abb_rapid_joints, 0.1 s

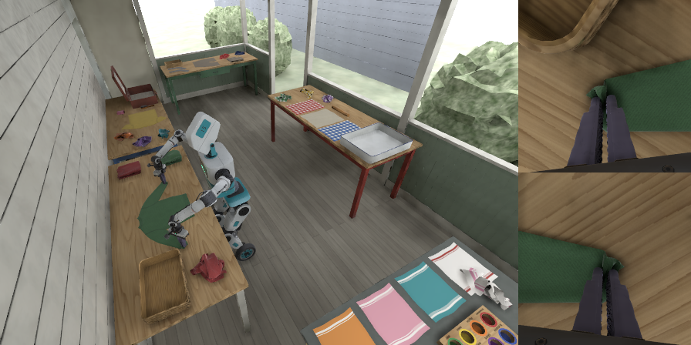R joints 106 62 -121 96 -85 72 -109, 462 -382 14, 0 -1 -100, -65 -76 0, 6. L joints -54 132 25 95 115 -55 66, 464 376 15, 0 0 -100, 65 -76 0, 6. Torso joints 305. Base. Camera 386 1572 1506, -32 -70 -64, -89 45 -5
T_ROB_R: MoveAbsJ [105.6,62.5,-121.2,95.6,-84.5,72.4,-109.2], vmax, fine, tool0;
T_ROB_R: g_MoveTo 6.4;
T_ROB_L: MoveAbsJ [-54.0,132.1,25.0,95.4,114.6,-54.5,66.1], vmax, fine, tool0;
T_ROB_L: g_MoveTo 6.3;
Set_torso [305.4];
Set_base [0.0,0.0,0.0];

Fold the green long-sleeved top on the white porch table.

T_ROB_R: MoveAbsJ [104.9,61.9,-121.2,94.7,-83.9,71.9,-109.7], vmax, fine, tool0;
T_ROB_R: g_MoveTo 1.5;
T_ROB_L: MoveAbsJ [-54.4,132.2,24.9,95.4,114.4,-54.1,66.3], vmax, fine, tool0;
T_ROB_L: g_MoveTo 7.6;
